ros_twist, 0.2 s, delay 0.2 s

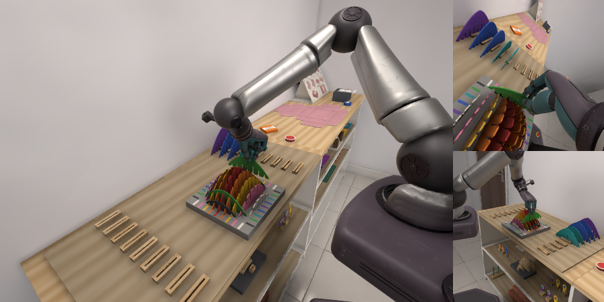R 486 61 146, 3 -8 -100, 28 -96 8, 0, tips 14 39 124, 23 52 125, 5 52 125, -10 43 56, -22 42 51. Base. Camera 14 503 524, 71 -52 -48, -61 -79 -5

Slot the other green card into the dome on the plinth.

twist: {linear: {x: -0.001, y: 0.003, z: -0.071}, angular: {x: 0.00, y: 0.00, z: 0.00}}
gripper: {position: 0.000}
thumb: {thumb_x: 0.000, thumb_y: 0.000, thumb_z: 0.000}
index: {index_x: 0.000, index_y: 0.000, index_z: 0.000}
middle: {middle_x: 0.000, middle_y: 0.000, middle_z: 0.000}
ring: {ring_x: 0.000, ring_y: 0.000, ring_z: 0.000}
little: {little_x: 0.000, little_y: 0.000, little_z: 0.000}
cmd_vel: {linear: {x: 0.000, y: 0.000}, angular: {z: 0.00}}
